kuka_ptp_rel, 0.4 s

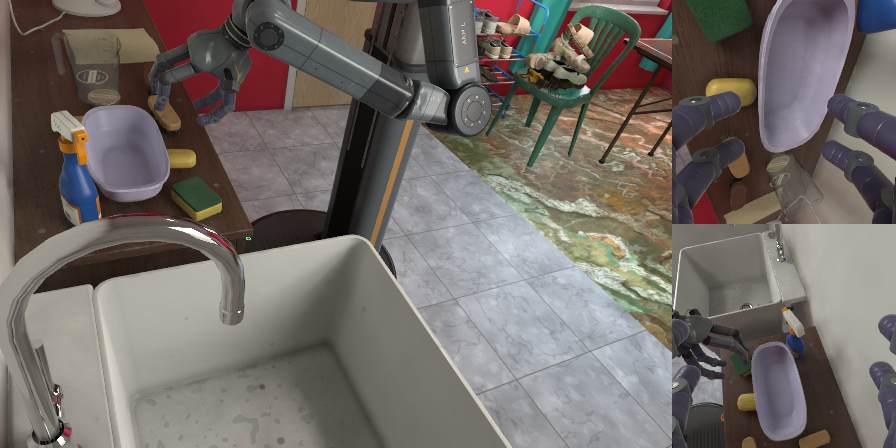R joints 49 28 -26 115 84 -88 77, 620 23 516, 14 78 -61, 98 -21 -5, 151, tips 22 -87 176, 22 87 176, -22 87 176, -22 -87 176. L joints -21 23 11 135 -140 83 12, 483 181 198, 46 -30 -84, 89 7 46, 70, tips 22 44 176, 22 -45 176, -22 -45 176, -22 44 176. Torso joints 765. Camera 672 1078 699, -43 -64 -64, -89 42 18

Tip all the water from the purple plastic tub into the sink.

END
